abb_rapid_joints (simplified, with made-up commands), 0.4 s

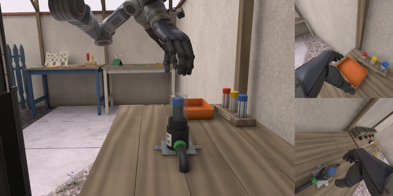R joints -4 104 -106 85 83 -105 142, 452 -3 1094, 0 0 -100, 55 -83 0, 70, tips 15 4 125, 21 89 126, 4 89 125, -12 89 122, -27 90 108. L joints 72 74 -78 125 38 -97 113, 470 317 1144, 43 -21 -88, -43 -90 1, 96, tips 15 12 123, 21 -106 124, 4 -106 125, -13 -107 122, -28 -104 102. Torso joints 688. Base. Camera 371 -661 1156, -1 98 -22, 100 0 -2
T_ROB_R: MoveAbsJ [-4.3,103.5,-106.4,85.4,82.7,-104.9,142.1], v10, fine, tool0;
T_ROB_R: g_MoveTo 70.1;
T_ROB_R: Set_thumb [15.1,3.8,124.7];
T_ROB_R: Set_index [21.0,88.8,125.6];
T_ROB_R: Set_middle [4.1,88.8,125.3];
T_ROB_R: Set_ring [-12.4,89.5,121.6];
T_ROB_R: Set_little [-27.5,90.5,108.4];
T_ROB_L: MoveAbsJ [72.5,73.7,-77.7,124.9,37.8,-97.5,113.1], v10, fine, tool0;
T_ROB_L: g_MoveTo 96.0;
T_ROB_L: Set_thumb [15.0,12.0,123.1];
T_ROB_L: Set_index [21.1,-105.7,124.2];
T_ROB_L: Set_middle [4.0,-106.2,125.3];
T_ROB_L: Set_ring [-12.5,-106.9,121.6];
T_ROB_L: Set_little [-28.1,-104.4,102.2];
Set_torso [687.8];
Set_base [0.0,0.0,0.0];

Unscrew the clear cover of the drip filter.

T_ROB_R: MoveAbsJ [-6.7,96.9,-110.8,80.5,80.2,-101.9,146.2], v150, fine, tool0;
T_ROB_R: g_MoveTo 58.1;
T_ROB_R: Set_thumb [15.1,10.2,124.7];
T_ROB_R: Set_index [21.0,84.8,125.6];
T_ROB_R: Set_middle [4.1,85.5,125.4];
T_ROB_R: Set_ring [-12.5,87.4,121.7];
T_ROB_R: Set_little [-27.0,88.8,108.8];
T_ROB_L: MoveAbsJ [72.6,73.7,-77.7,125.0,37.8,-97.5,113.1], v10, fine, tool0;
Set_base [-0.1,-0.1,0.0];
